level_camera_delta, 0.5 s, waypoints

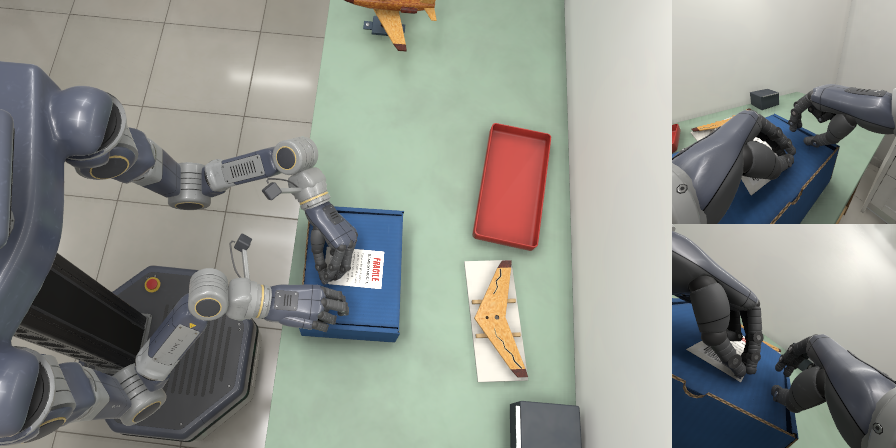R -9 1106 256, 54 84 -3, 84 -54 -6, 20, tips 15 30 124, 24 65 125, 6 65 125, -10 40 66, -21 39 60. L -18 1110 320, -13 71 -70, -82 31 47, 0, tips 16 -42 124, 24 -50 125, 6 -50 125, -10 -41 61, -22 -40 55. Base. Camera 1224, 0 93 36, 100 0 0

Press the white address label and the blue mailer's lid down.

R497500498499500502525t497476501i500500500m500499500r500500499l500500500 L494497504501500501501t501498499i499502499m500502499r500500500l501500500 B500500500
